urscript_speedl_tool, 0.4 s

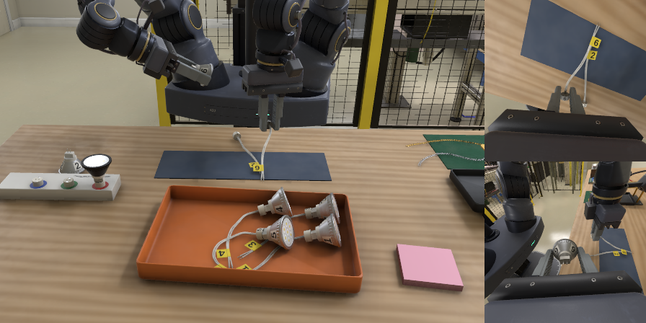R -85 316 953, 84 50 22, 25 -1 -97, 48. L 57 397 881, -3 100 -1, -96 -3 -27, 16. Camera 450, 0 48 88, 100 0 0

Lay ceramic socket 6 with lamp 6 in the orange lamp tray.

speedl(in_tool([0.000, 0.000, 0.000, 0.00, 0.00, 0.00]), a=5) # right
rq_move(166) # right
speedl(in_tool([-0.003, 0.023, -0.085, -0.22, 0.03, 0.70]), a=5) # left
rq_move(255) # left
